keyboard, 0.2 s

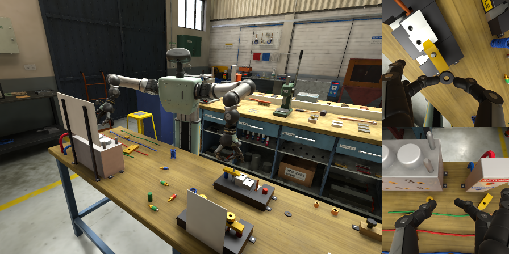R -611 458 1273, -31 82 -49, -85 -1 53, 35, tips 0 -27 145, 23 102 129, 0 26 146, -23 101 131. L 193 512 889, -5 99 -11, -95 -8 -29, 23, tips 0 23 129, 23 -83 142, 0 -18 131, -23 -82 143. Base. Camera 655, 1 35 94, 100 -2 0

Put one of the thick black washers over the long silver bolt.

R> x1 L> d25 r2 s17 i4 e1 l2 x15
